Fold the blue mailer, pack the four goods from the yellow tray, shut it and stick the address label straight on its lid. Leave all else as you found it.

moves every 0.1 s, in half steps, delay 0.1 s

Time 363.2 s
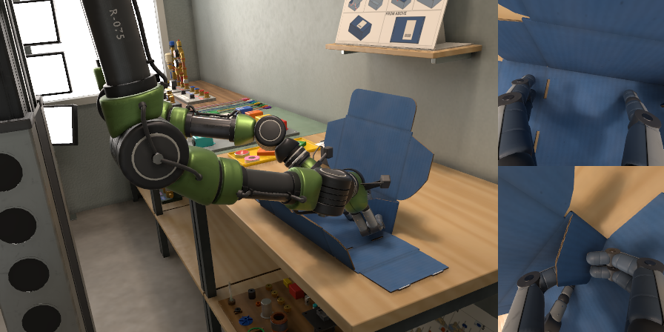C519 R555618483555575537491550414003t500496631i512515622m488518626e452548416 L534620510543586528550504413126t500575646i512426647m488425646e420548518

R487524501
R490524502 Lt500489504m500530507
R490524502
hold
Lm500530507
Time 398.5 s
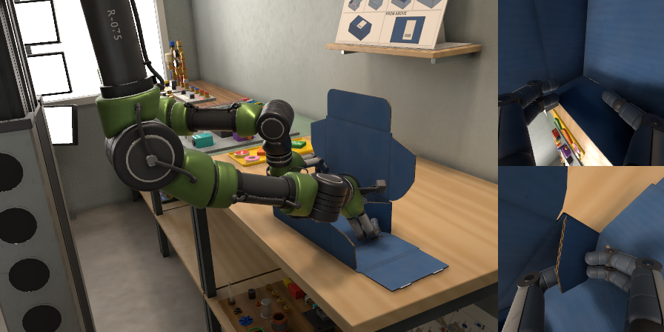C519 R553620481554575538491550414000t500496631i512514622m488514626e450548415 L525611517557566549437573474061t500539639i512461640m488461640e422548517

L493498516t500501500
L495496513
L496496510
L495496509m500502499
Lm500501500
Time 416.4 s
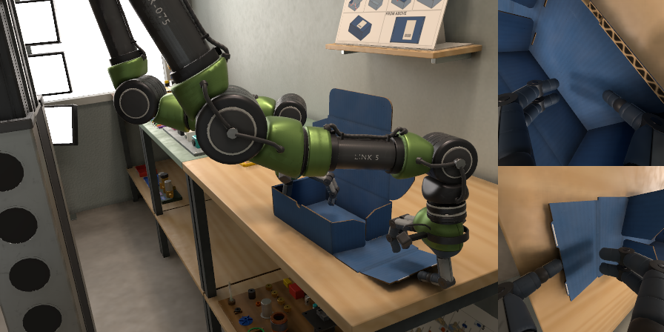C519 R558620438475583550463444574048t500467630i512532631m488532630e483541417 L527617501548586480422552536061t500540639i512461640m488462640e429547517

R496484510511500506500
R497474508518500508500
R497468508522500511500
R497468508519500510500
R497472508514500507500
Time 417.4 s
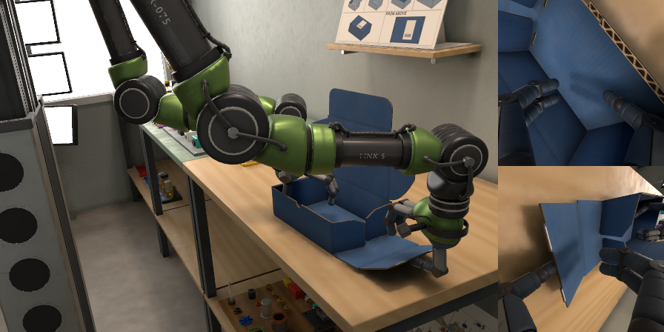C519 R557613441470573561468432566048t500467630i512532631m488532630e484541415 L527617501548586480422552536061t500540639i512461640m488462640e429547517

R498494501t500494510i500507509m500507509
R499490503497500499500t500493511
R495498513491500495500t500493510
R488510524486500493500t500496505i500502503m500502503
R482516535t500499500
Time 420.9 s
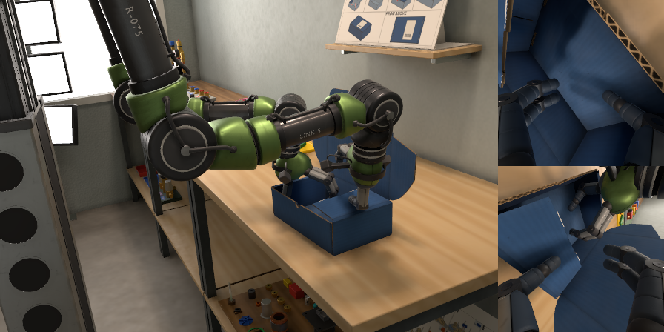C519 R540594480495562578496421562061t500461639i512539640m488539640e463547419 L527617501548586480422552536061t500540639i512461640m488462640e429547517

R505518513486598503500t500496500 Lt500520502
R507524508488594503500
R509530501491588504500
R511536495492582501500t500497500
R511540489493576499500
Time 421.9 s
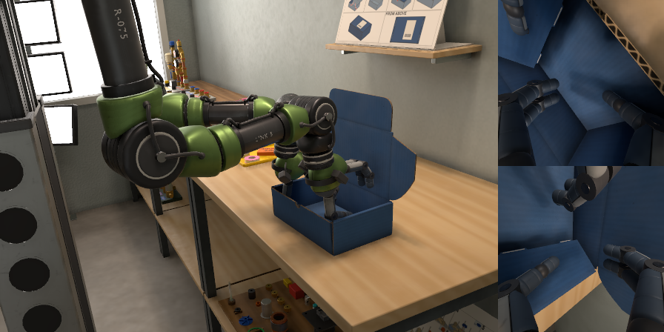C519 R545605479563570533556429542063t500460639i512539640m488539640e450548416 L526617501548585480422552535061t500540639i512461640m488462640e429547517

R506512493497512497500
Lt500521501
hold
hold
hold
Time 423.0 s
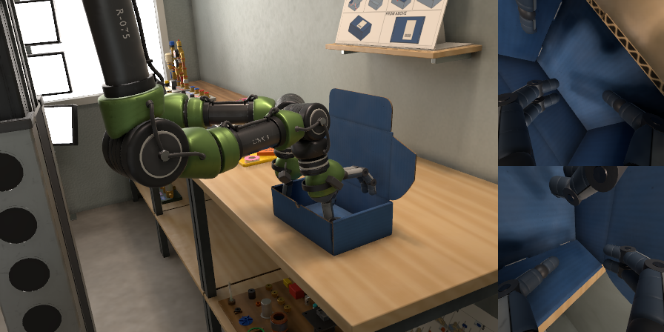C519 R545608477569568523558428538063t500459639i512539640m488539640e451548417 L526617501548585480422552535061t500540639i512461640m488462640e429547517

R512510478498514494500t500498501 L493526505
R514506475 L492528506
R515504472 L490528508
R516502470497502499500t500498501 L491528510
R514500477 L491528510499500498500t500525500
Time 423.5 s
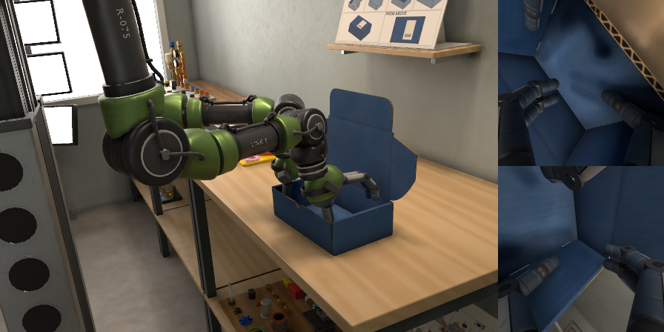C519 R546610475573566516560427532063t500460639i512539640m488539640e451548417 L526617501549585480422553535059t500538639i512461640m488462640e429547517

R512498482497500497500
R509498485 Lt500527500
R507496491
Lt500528499
Lt500529499
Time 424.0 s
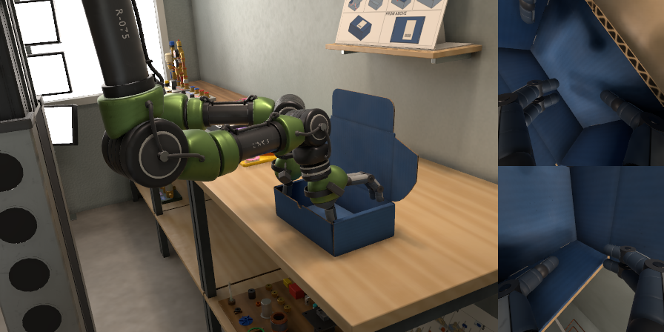C519 R547610472573566515560426531064t500458639i512539640m488539640e451548417 L526617501549585480422553534058t500537639i512461640m488462640e429547517

Rt500501500
Lt500530499
Rt500502499
R504500494 Lt500531499
Rt500503499
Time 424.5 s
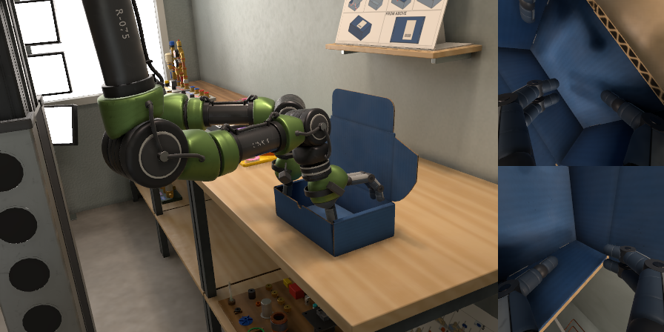C519 R548609472574566515560426531065t500458639i512539640m488539640e450548417 L527617501549585480422553534059t500537639i512461640m488462640e429547517

R504502494 L489528509t500531498
R504504494496500500500t500503500 L487528510t500532498
R505504491t500503500
R506504489496502500500t500503500 L486528512t500532498
R507504486
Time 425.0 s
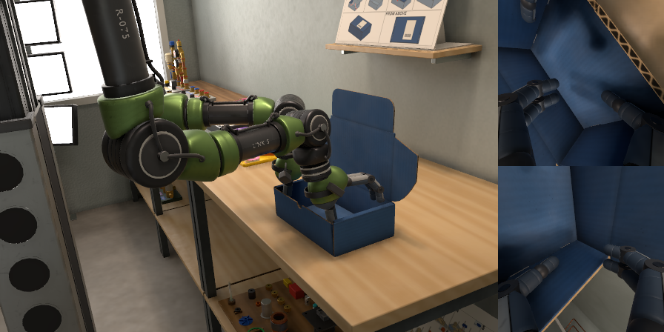C519 R548610472573566514560426531063t500460639i512539640m488539640e451548417 L527617501549585480422553534059t500538638i512461640m488462640e429547517

R509502485 L485530515
R510500487
R509498490 Lt500533498
R506496493
R504492494
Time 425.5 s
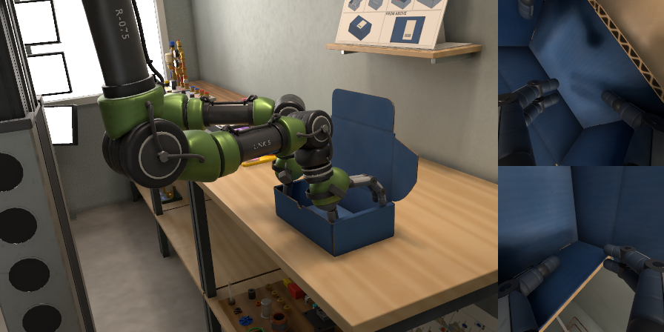C519 R548610470573567513561427530062t500460639i512539640m488539640e451548417 L527617501549585480422553534059t500538638i512461640m488462640e429547517

R504492494
R504492494
R504492494t500502500
Rt500503500
hold
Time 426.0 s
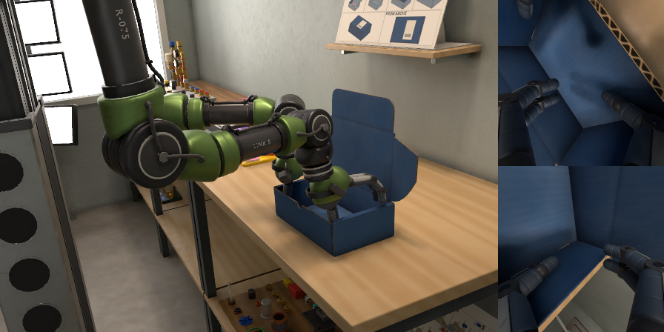C519 R548609470573566514561426530064t500458639i512539640m488539640e450548416 L527617501549585479422553534059t500538638i512461640m488462640e429547517

hold
R504498494494498502500t500505500
R505498496493496505500t500505499
R505502496489496511500
R506504498489494515500t500505499
R506506498488496518500
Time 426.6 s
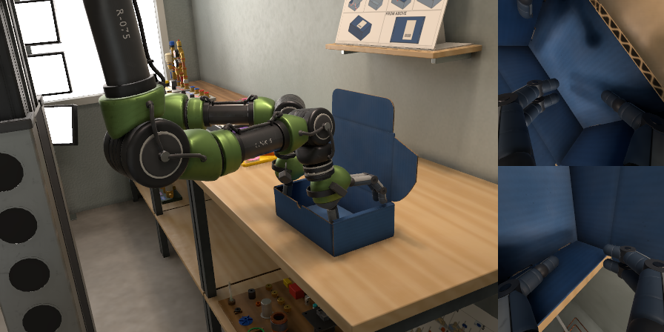C519 R548610470572568514563428530063t500459639i512539640m488539640e451548417 L527617501549585479422553534059t500538638i512461640m488462640e429547517

R503508497489496520500
R503510497490496517500
R503516497490496517500m500497500
R503522497489496515500m500495501
R503526497489496515500
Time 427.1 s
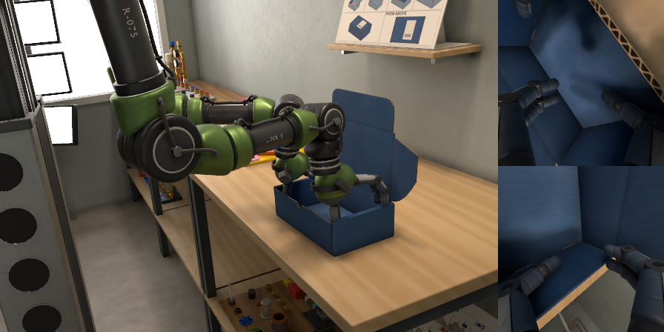C519 R548611471564576511569436534062t500462639i512539640m488544639e456547420 L527617501549585479422553534059t500538638i512461640m488462640e429547517

R502528495491498515500t500500499m500491502
R502530495493498514500t500499500m500488503
Rt500497500m500486503
R505526496m500483504
Rt500496500m500481504
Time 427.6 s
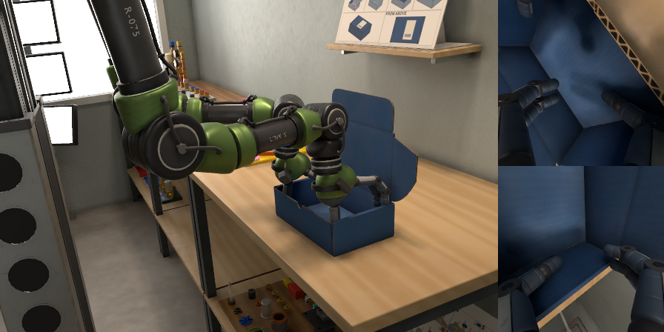C519 R548612470562578510571439536063t500464638i512539640m488548638e458547422 L527617501549585479422553534059t500538638i512461640m488462640e429547517

Rt500495500m500479504
Rt500494501m500478504
Rm500477503
Rt500494501m500476503
Rt500495500m500475502
Rt500495500m500474501
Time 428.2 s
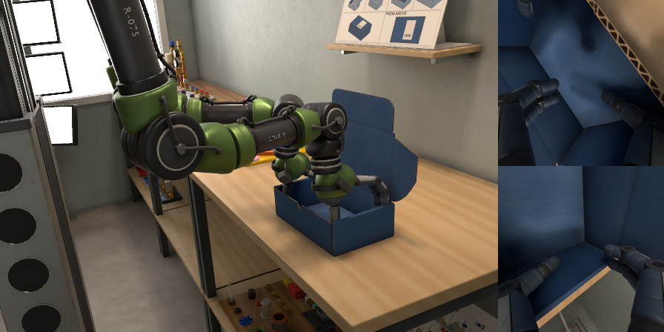C519 R548611471563577510570438536065t500460639i512539640m488545640e457547421 L527617501549585480423553534059t500538638i512461640m488462640e429547517

R503524497m500473501
R500518500t500496500m500472500
R498508505m500471500 L486526514
R495500509m500471498 L487522512
R492492512496496512500t500499500m500471497 L492512507
R488486513498494512500 L497498503
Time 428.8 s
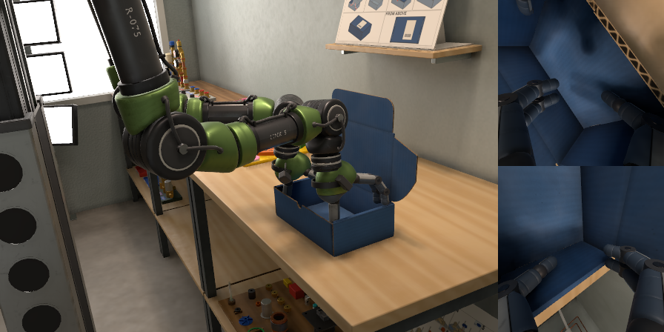C519 R548610471561578509571440537067t500456639i512539640m488541643e458547422 L527617501549585480422553534060t500539638i512461640m488462640e429547517

R486478512503490507500t500502500m500474495 L498482501
R486470508505488502500t500503500m500480494 L499468498
R484458504510480498500t500503500m500488495 L497452499498500494500t500517498
R483444501515474494500m500500498 L494432502495498489500t500506499
R481432497520464490500m500517502 L489410509488494481500t500485501
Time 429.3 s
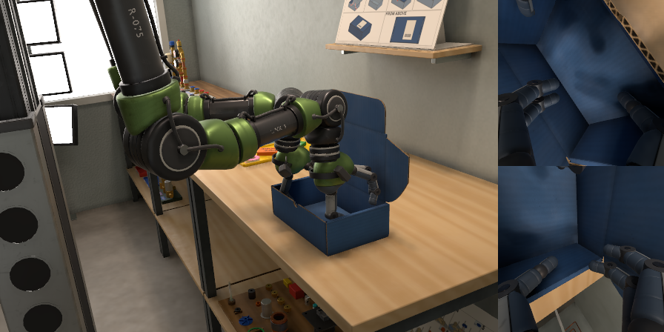C519 R546606474559579515570441540053t500458639i512539640m488517637e456548421 L527613502548585479422553535085t500563639i512461640m488462640e428547517

R484428487521456489500t500501500m500521503 L482400520482488471500t500479500
R494426459519442492500m500518502 L474408541478470468500t500479500
R507428428510430498500 L469424562479450470500
R519430399503418501500 L464446586479428476500
R527432381496412502500 L461462600481410480500
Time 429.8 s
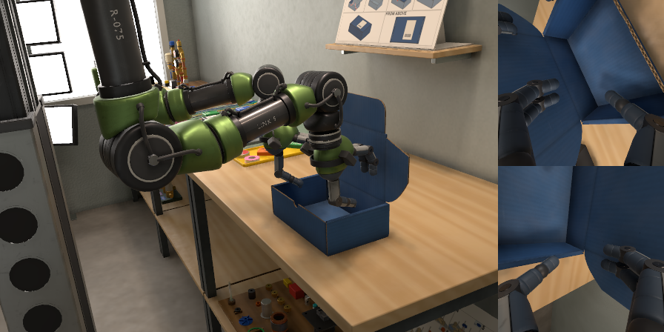C519 R545590467551573545550432554062t500460639i512539640m488538640e448548415 L524594509566572480429569514063t500542639i512461640m488462640e411548519

R528434372497408497500 L459472610481400484500t500499500
R528434368497406493500 L456476613481396486500
R527436366499404487500 L456476615479396487500
R527436366500404485500 L457476617477396486500
R529438369501404493500 L457476617474396485500
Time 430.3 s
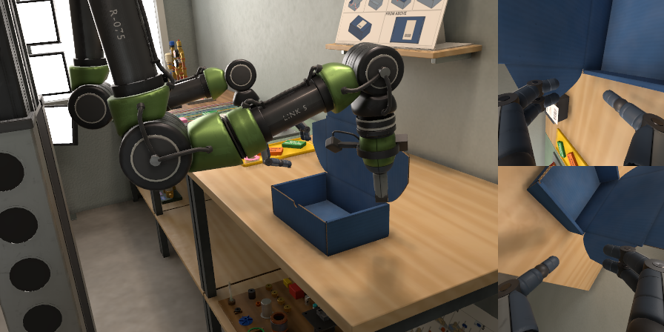C519 R549579446522573565512432572062t500460639i512539640m488538640e456548415 L517588529574565515442574466062t500540639i512461640m488462640e400547518

R529440376499408503500 L460476618472396485500
R523448398497424503500 L460476618472396485500
R516460424496442502500 L460476618471396486500
R508474451499462498500 L460476620470396484500
R503482471501476497500 L459474623467398483500
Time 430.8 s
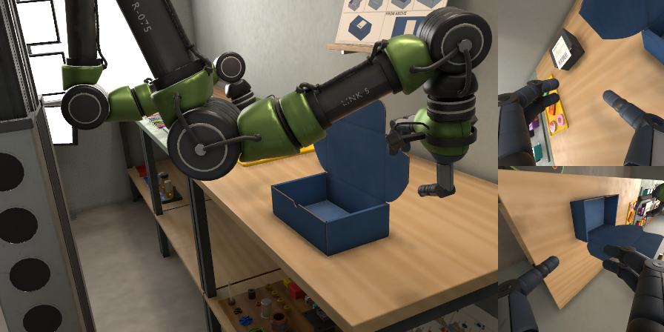C519 R554568424485572567471432567062t500460639i512539640m488538640e476543410 L510584553557565550488567427062t500540639i512461640m488462640e397547515

R499490483503488497500 L459474623466400479500
L460474624464400480500
L460474624463400478500
L461474626463400478500
L459474627462402475500
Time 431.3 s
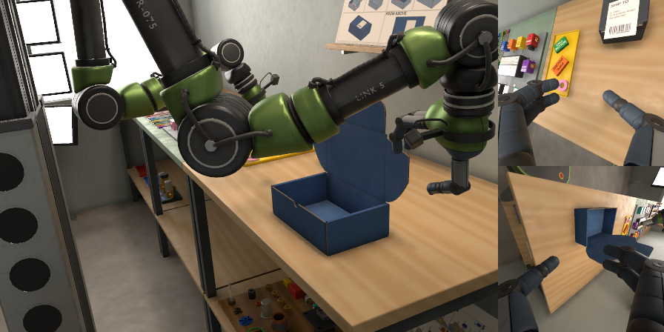C519 R554566420479572566463432563062t500460639i512539640m488538640e479542408 L502579577526574562547546425062t500540639i512461640m488462640e405548515

L459474627461404473500
L457472628459406469500
L455472628459406469500
L456472630459406467500
L456472630458408465500
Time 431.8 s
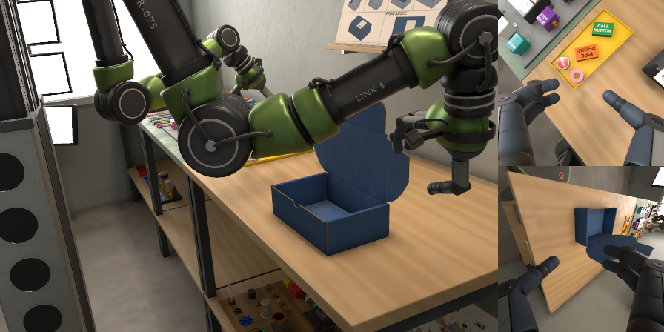C519 R554566420479572566463432563062t500460639i512539640m488538640e479542408 L494574601503587548591517463062t500540639i512461640m488462640e417548523

L454472631458408461500
L454472631457410459500
L452472632458412457500
L453474627458416457500
L460478607467430462500
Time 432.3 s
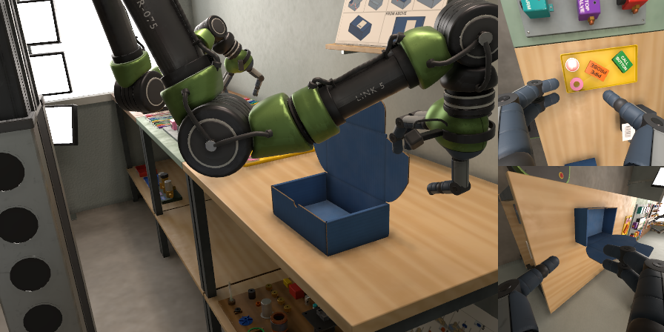C519 R554566420479572566463432563062t500460639i512539640m488538640e479542408 L486570626505597522597490522062t500540639i512461640m488462640e425545540

L468482580475446471500
L478488552484464481500
L487490531491476489500
hold
L496496506
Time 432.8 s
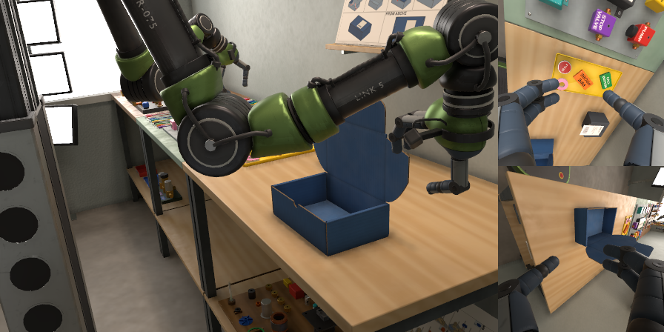C519 R554566420479572566463432563062t500460639i512539640m488538640e479542408 L481566643519598508578480559062t500540639i512461640m488462640e426542551

hold
hold
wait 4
R497498497 L497496497
hold
hold
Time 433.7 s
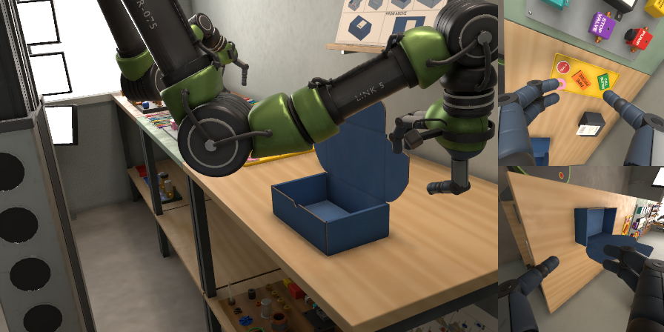C519 R554566420479572566463432563062t500460639i512539640m488538640e479542408 L480566643519598508578480560062t500540639i512461640m488462640e426542551

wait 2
Lt500501501i500498501m500498501
Lt500509505i500491504m500491504
Lt500522508i500480507m500482507
Lt500530506i500472506m500474506
Lt500522503i500474502m500477503
Li500484500
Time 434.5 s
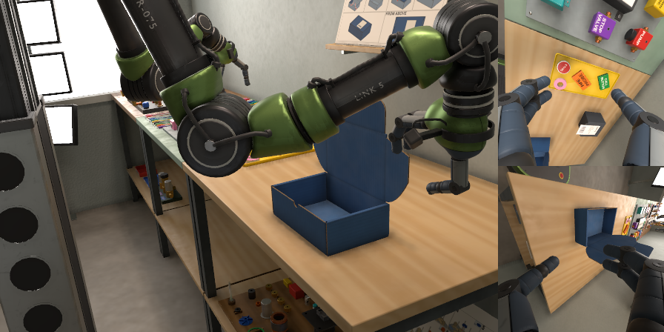C519 R554566420479572566463432563062t500460639i512539640m488538640e479542408 L480566643519598508578480560100t500560646i512442647m488444647e426542551

Lt500506499m500491499
Lt500504499i500498500
hold
Rt500499501i500501501m500502501 Lm500499500
Rt500490505i500509504m500510505
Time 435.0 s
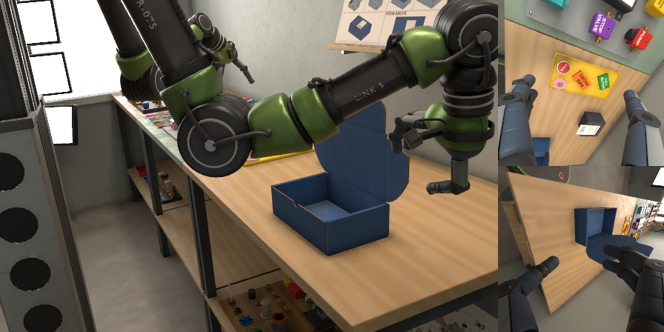C519 R554566420479572566463432563063t500459639i512539640m488539640e479542408 L480566643519598508578480560126t500575646i512426647m488426646e426542551

Rt500478508i500519507m500522508
Rt500470506i500528506m500528506
Rt500479503i500526503m500525502
Ri500516500
Rt500494498
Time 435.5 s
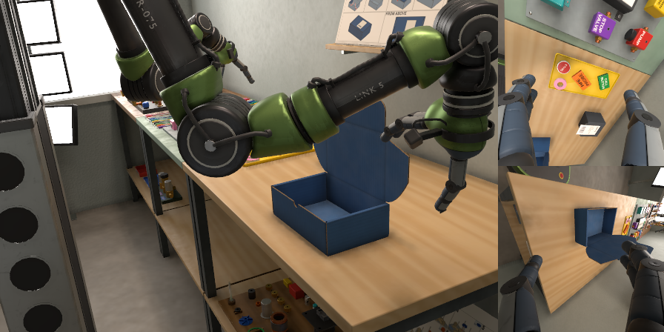C519 R554566420479572566463432563124t500430647i512571647m488570647e479542408 L480566643519598508578480560126t500575646i512426647m488426646e426542551

Rt500496499
hold
R497504499 L499502498
R497516499e503516501 L499516498e501516502
R497536499e503534501 L498534496e500534500
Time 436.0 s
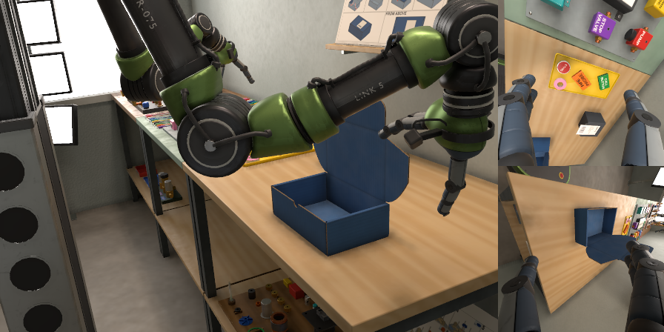C519 R554566420479572566463432563126t500425646i512574647m488574647e479543408 L480566643519598508578480560126t500575646i512426647m488426646e426542551

R497554499e500550500 L497554497e500550500
R497564499e500556500 L497564499e500556500
R499564498e500558500 L497564499e500558500
R499560498e502558499 L497560499e501558502
R499552498e504558500 L499552498e502558504
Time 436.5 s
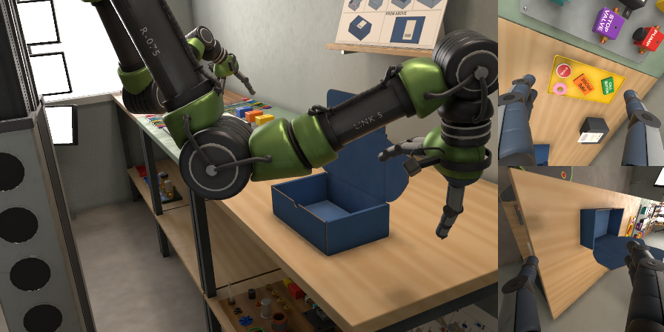C519 R554578420479572566463432563126t500425646i512574647m488574647e478553408 L480578643519598508578480560126t500575646i512426647m488426646e425552551

R497538499e506552500 L499538498e502552506
hold
hold
hold
L497500499
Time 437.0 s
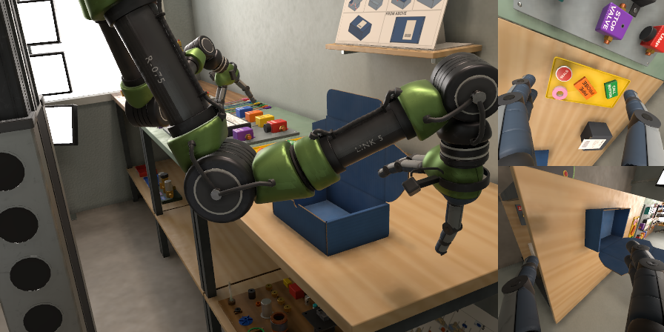C519 R554583420479572566463432563126t500425646i512574647m488574647e479560408 L480583643519598508578480560126t500575646i512426647m488426646e426559551

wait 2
L500504494500504500500t500493500i500508500m500508500
L503508486499508503500t500488500i500512500m500512500
R499500498 L506516478500512506500t500489500i500511500m500512500
L509520470501516508500t500490499i500510499m500511499
L512524465502520510500t500489500i500511500m500511500
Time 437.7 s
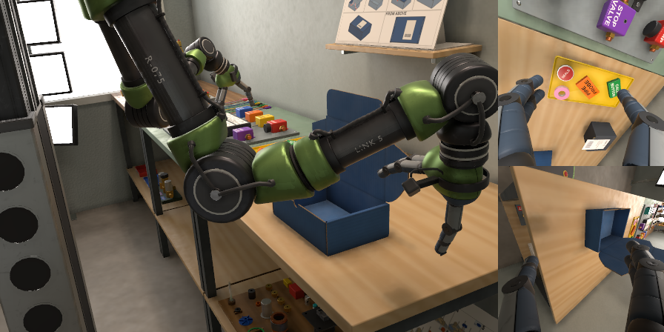C519 R554583420479572566463432563126t500425646i512574647m488574647e479560408 L481585640517598507581482556106t500562646i512439647m488440647e426559550

L513526462502522510500t500489500i500511500m500512500
L513528462502522510500t500488500i500512500m500511500
L513528462502522510500t500496500i500504500m500505500
L513528462502522510500t500496500i500504500m500504500
L513528462502522510500t500498500
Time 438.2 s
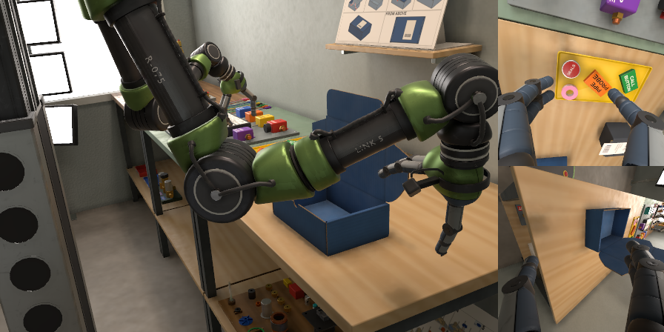C519 R554583420479572566463432563126t500425646i512574647m488574647e479560408 L484591633511599507589487543081t500550646i512452647m488453647e426560547

L513528462502522510500t500490500i500508500m500508500
L513528462502522510500t500498500i500502500m500502500
L513528462502524510500t500490499i500508499m500508499
L513526462502524510500t500503500i500498500m500497500
L511528463501524508500t500503500
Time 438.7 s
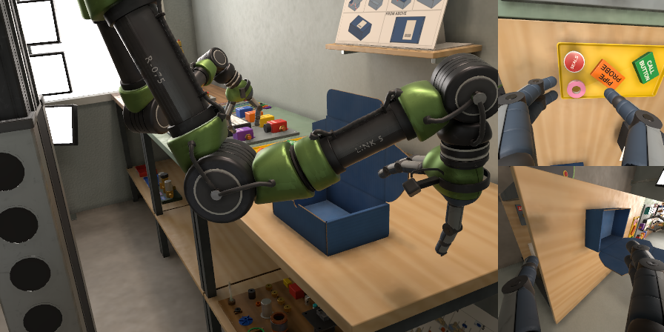C519 R554583420479572566463432563126t500425646i512574647m488574647e479560408 L486596627506600507595492530067t500542645i512458646m488459646e426561544

L513528462501522508500
L513528462501522508500
L513526462501522508500
L512528465501522508500
L509530470501520508500
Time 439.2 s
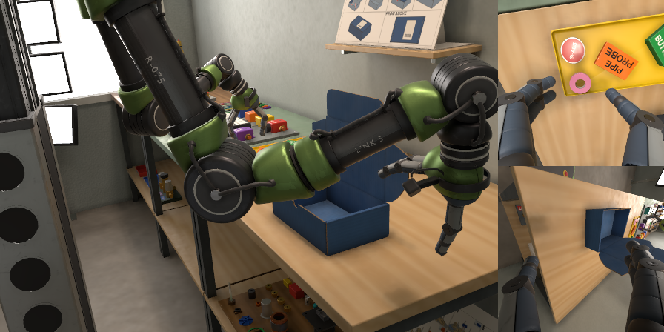C519 R554583420479572566463432563126t500425646i512574647m488574647e479560408 L489601620501600508599498515075t500547646i512455647m488455647e426562541

L506536478500514506500
L503540486502510504500
L501538493
L498530496
L499518498500500500500
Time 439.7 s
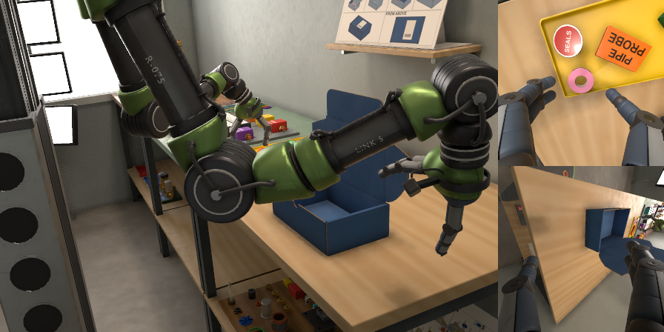C519 R554583420479572566463432563126t500425646i512574647m488574647e479560408 L490609616498600508600501507075t500547646i512455647m488455647e426562539

hold
hold
L497500499
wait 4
L498498501
hold
hold
L501510502
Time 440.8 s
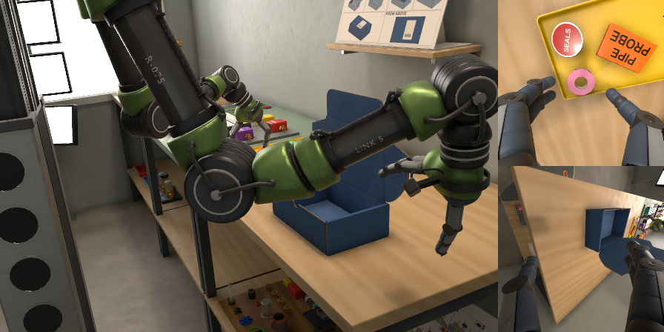C519 R554583420479572566463432563126t500425646i512574647m488574647e479560408 L490610616498600508600501507075t500547646i512455647m488455647e426563539

L503522503
L503534503
L505536502
L503530501
L505520502
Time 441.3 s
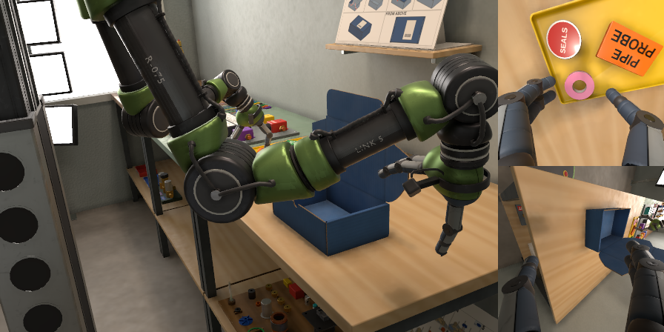C519 R554583420479572566463432563126t500425646i512574647m488574647e479560408 L490615617498600508600502507075t500547646i512455647m488455647e426562539

L513510505
L521504509
L529500512
L531498513
L529498512
